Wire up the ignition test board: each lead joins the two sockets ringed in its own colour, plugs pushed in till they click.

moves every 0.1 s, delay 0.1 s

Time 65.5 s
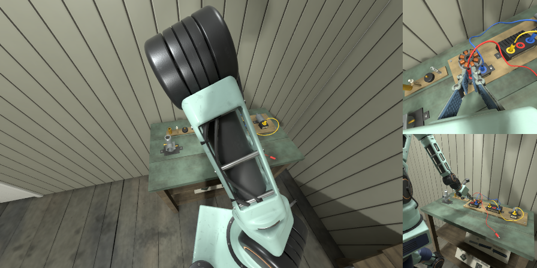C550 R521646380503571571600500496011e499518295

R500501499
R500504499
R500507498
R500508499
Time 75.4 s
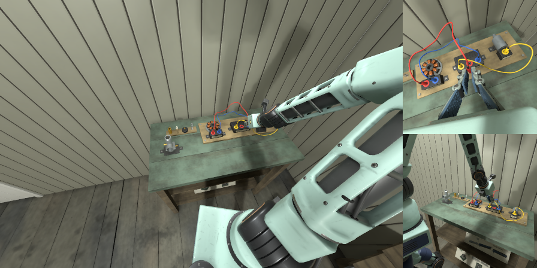C550 R568636382500577564600496505011e577513284

R500520526506503504500
R500516514
R500509506
R499504502
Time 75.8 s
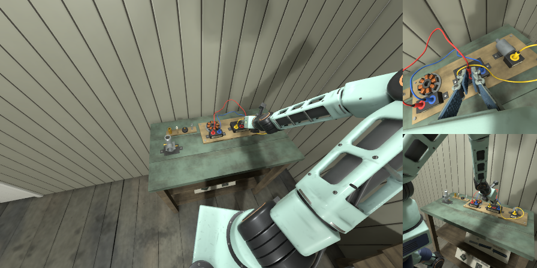C550 R569644393499570571600502500011e591526293

hold
hold
hold
R499507498
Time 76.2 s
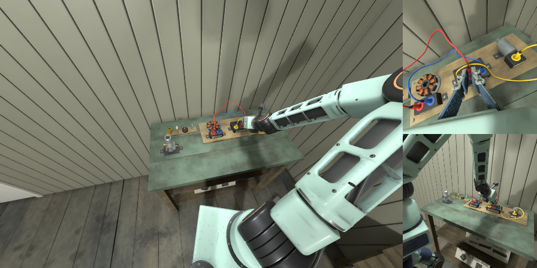C550 R569645393498570571600502500011e591527294

R498512496
R498512497
R500509499
R500508500
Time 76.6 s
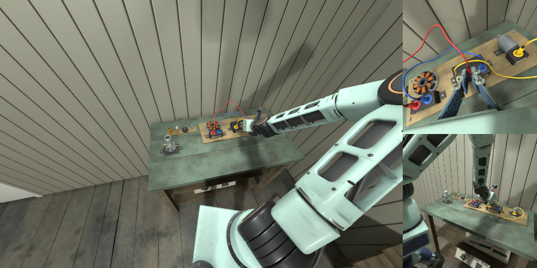C550 R568650392498570571600503500011e593530295

R500508500
R500510499498500500500
R500512499496500500500
R500514498495500501500
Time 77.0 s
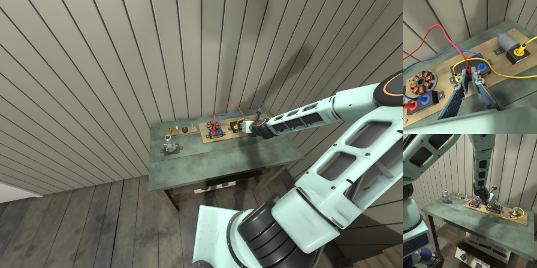C550 R568652393499570571600502500011e594532298

R499516498494500501500
R499516498
hold
hold
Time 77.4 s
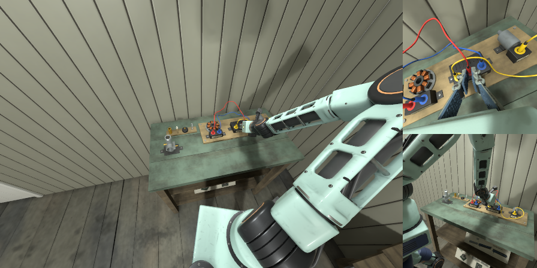C550 R568653393499571570600502500011e593532299

hold
R499506499498500501500
R499502499500500501500
R499500500501500501500
R499499500
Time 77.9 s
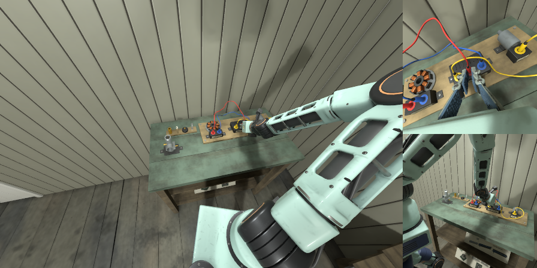C550 R568653392499571570600502500011e594532298

R500499500501500501500
hold
hold
R499499500501500500514
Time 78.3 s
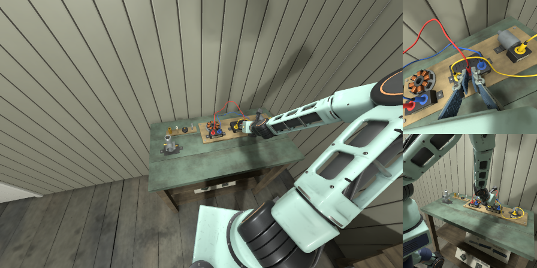C550 R568653392499571571600502500011e594532297

R499499499
R500492494
R501485487
R501477480498497500500
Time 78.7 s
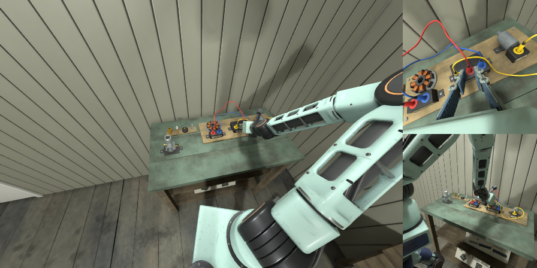C550 R568649390499570571600502500025e593529294

R501473475494492499500
R502472473491488498500
R502474472489487498500
R502476473488487498500
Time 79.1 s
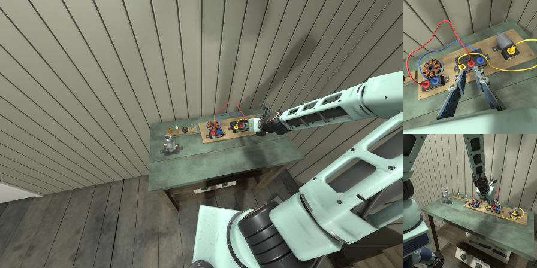C550 R569638378490578561599501514025e584515280

R501478475489487498500
R501484480493490499500
R502489485496494500500
R501494492498497500500
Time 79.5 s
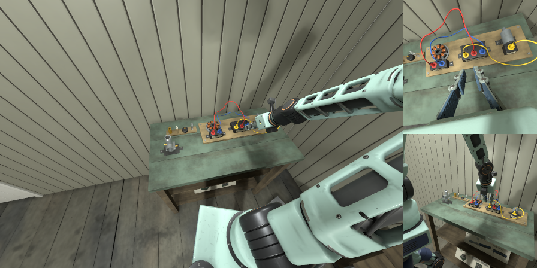C550 R569631369484585551596501527025e579510273

R500498498499499500500
hold
hold
hold
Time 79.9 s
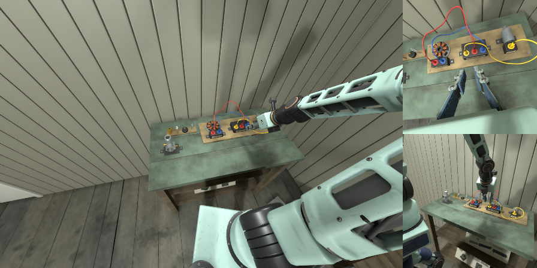C550 R569630368484585549596502529025e578509271

hold
hold
hold
hold
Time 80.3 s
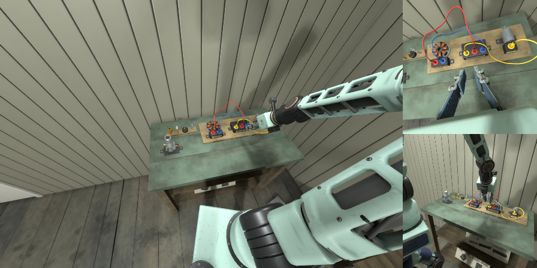C550 R569630368483585549596502529025e578509271

hold
hold
hold
hold
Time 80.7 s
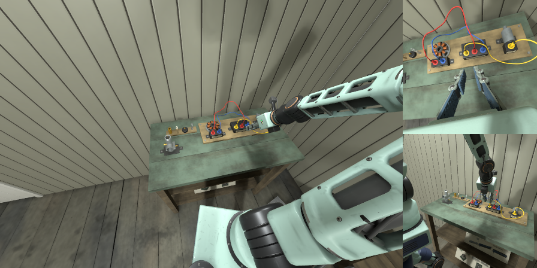C550 R569630368483585549596502529025e578509271

done
